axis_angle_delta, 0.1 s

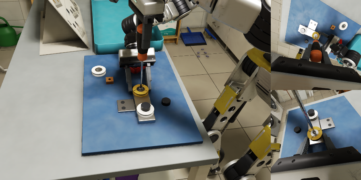R 481 -65 32, 15 76 -63, 98 -20 0, 48. L 485 -47 207, 0 0 -100, 0 -100 0, 29. Camera 703 488 530, -27 -71 -65, -94 33 2

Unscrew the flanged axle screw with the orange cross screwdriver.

right position: 0.0 0.0 0.0; gripper: 3.8
left position: 0.1 0.1 -0.5; rotation: -0.01 0.01 1.00 24.0; gripper: 1.9
